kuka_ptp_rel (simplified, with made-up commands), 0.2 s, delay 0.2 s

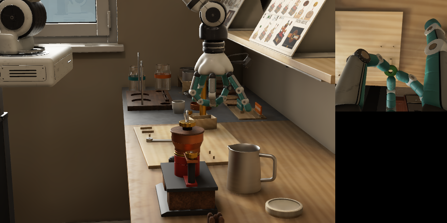R joints 8 34 102 0 43 127, 600 -71 163, 1 0 -100, -70 -71 -1, 20, tips 0 -18 132, 94 -31 143, 10 14 132, -11 15 133, -98 -32 142. Torso joints 761. Base. Camera 471 -1559 488, 0 97 -22, 100 0 -1

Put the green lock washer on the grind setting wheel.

PTP_REL {A1 5.49, A2 -1.60, A3 -0.35, A4 0.36, A5 1.90, A6 0.00}
GRIP(5.4)
SET_index({index_x -1.1, index_y 0.1, index_z 0.0})
